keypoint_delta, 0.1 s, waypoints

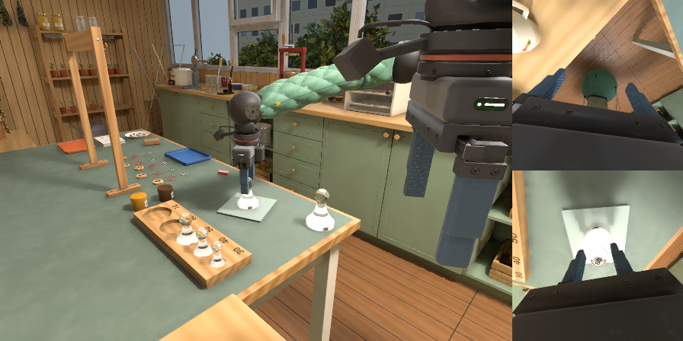R -26 338 752, 0 100 0, 24 0 97, 46. L 160 138 245, 0 100 0, 24 0 97, 110. Camera 406, 0 36 93, 100 1 0

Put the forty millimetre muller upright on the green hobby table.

R500468501500499500500500500 L501500500499499500499499500
